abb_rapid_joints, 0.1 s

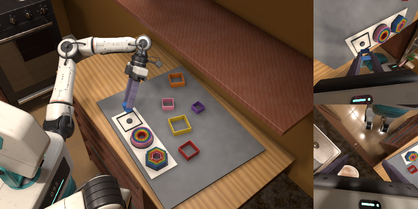R joints 159 9 -139 59 -21 109 -149, 418 -139 1173, 0 0 -100, 0 100 0, 128. L joints 23 118 -22 89 -27 109 29, 262 432 1002, -15 -62 -77, 56 -70 44, 34. Torso joints 211. Base. Camera 553 -322 1911, -14 64 -75, 98 21 0
T_ROB_R: MoveAbsJ [159.0,8.6,-138.8,59.2,-21.1,108.7,-149.3], vmax, fine, tool0;
T_ROB_R: g_MoveTo 128.0;
T_ROB_L: MoveAbsJ [23.2,118.4,-21.7,89.2,-26.7,108.8,28.6], vmax, fine, tool0;
T_ROB_L: g_MoveTo 33.7;
Set_torso [211.0];
Set_base [0.0,0.0,0.0];

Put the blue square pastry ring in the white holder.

T_ROB_L: MoveAbsJ [29.9,118.1,-24.4,92.4,-29.1,106.5,23.4], vmax, fine, tool0;
T_ROB_L: g_MoveTo 31.6;
Set_base [-0.1,0.0,0.0];
